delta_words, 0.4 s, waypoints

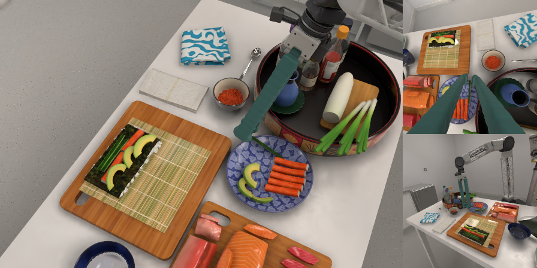R 115 837 565, -33 94 -12, 50 28 82, 18. Camera 904, 0 84 54, 100 0 0

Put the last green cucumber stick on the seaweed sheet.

R down 15 away 1 tipnear 3 ccw 1 tipleft 2
